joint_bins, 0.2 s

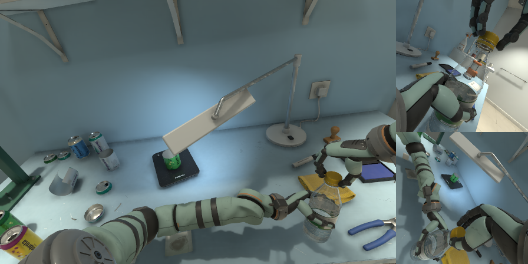R joints 91 28 -54 79 111 -81 11, 540 79 216, 0 0 -100, 21 98 0, 27, tips 13 18 105, 18 56 105, 3 60 105. L joints 31 39 -34 105 43 -21 92, 541 52 93, 14 -96 -24, -99 -14 0, 40, tips 14 -13 104, 17 -68 106, 4 -64 106. Torso joints 189. Camera 164 65 566, 54 63 -56, 69 -71 -14

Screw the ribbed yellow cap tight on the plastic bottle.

128 128 128 128 128 128 128 125 128 122 128 128 133 128 128 133 128 128 128 128 128 128 128 128 81 128 128 128 128 128 128 128 128 128 128
